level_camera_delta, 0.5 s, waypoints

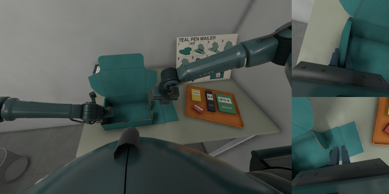R 86 453 351, 1 97 25, 100 0 -1, 9. L -217 525 325, -5 87 50, 99 -1 12, 13. Base. Head -7 50. Camera 547, 0 76 65, 100 0 0

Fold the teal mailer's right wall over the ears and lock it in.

R597554511487526501491 L498516502503499501500 B500500500
